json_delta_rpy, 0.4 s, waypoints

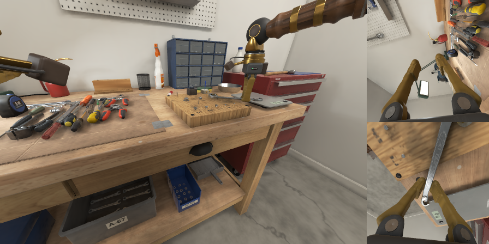R 510 -450 48, -2 -2 -100, 78 -62 0, 12. L 459 131 184, 99 14 0, 0 0 -100, 36. Camera 173 -37 172, 82 -36 -44, -40 -92 1

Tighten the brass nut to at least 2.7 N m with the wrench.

{"right": {"position": {"x": -6.8, "y": -3.8, "z": 3.0}, "rotation": {"roll": -0.9, "pitch": 0.7, "yaw": -0.9}, "grip": 0.00}, "left": {"position": {"x": -0.1, "y": 0.1, "z": 0.1}}}
